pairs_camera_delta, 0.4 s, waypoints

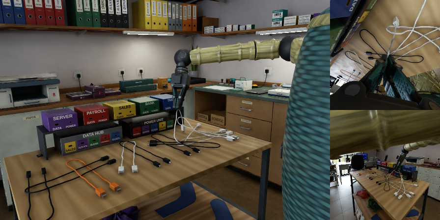R 58 -22 1162, -12 98 -15, 93 6 -36, 3. Base. Camera 398, -2 -97 -23

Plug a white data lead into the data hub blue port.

position x=-2 y=-11 z=-7 rotation rx=-0.8 ry=+0.0 rz=+0.4 grip=-3 | base forward=+0 left=+0 turn_left=+0.0
